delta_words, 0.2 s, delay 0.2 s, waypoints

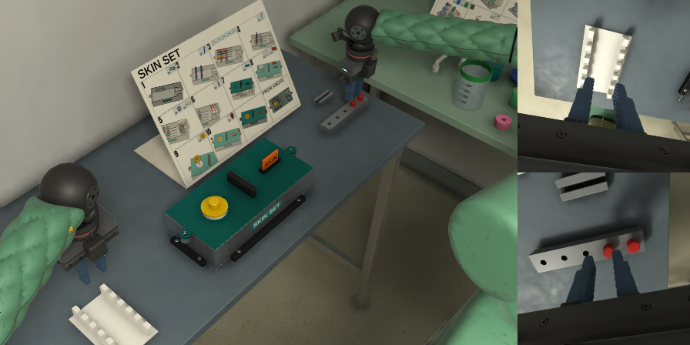R 257 1035 1314, 0 100 0, 67 0 75, 23. L -286 937 677, 0 100 0, 67 0 74, 26. Camera 1099, 1 71 70, 100 -1 0

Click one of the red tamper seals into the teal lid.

R right 4 down 18 away 6 tipaway 0 L down 1 tipaway 0
